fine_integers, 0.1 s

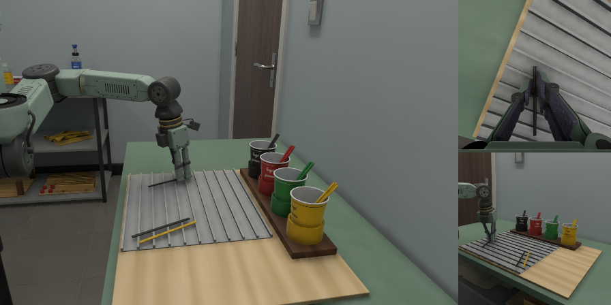R 607 212 37, 18 0 -98, 43 -90 7, 13. Base. Camera 539 -736 455, 20 92 -35, 98 -20 4
60659,21163,3743,30145,6981,2689,1296,0,0,0

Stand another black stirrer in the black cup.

60699,21132,3708,30164,6986,2646,1298,0,8,2
